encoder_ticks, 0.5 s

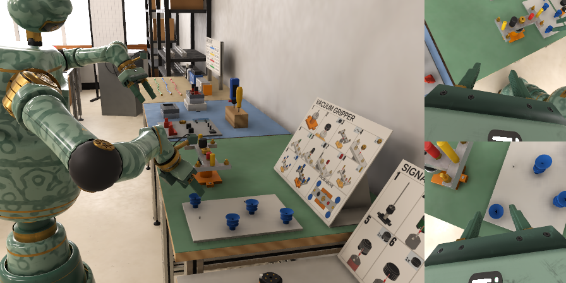R joints 61 70 -77 133 58 -66 -111, 449 -236 74, 55 23 -80, 38 -93 -1, 60. L joints 79 85 -62 134 -106 69 -15, 424 258 238, 44 -46 -77, -72 -70 1, 64. Torso joints 322. Base. Camera 151 -1218 555, 32 89 -32, 94 -34 0
2746,2844,1177,3558,2704,1297,782,60,2943,3010,1346,3569,845,2832,1876,64,322,0,0,2048

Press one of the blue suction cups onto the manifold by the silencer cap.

2719,2810,1165,3513,2657,1316,780,60,2943,3010,1346,3570,845,2832,1876,64,322,0,0,2048
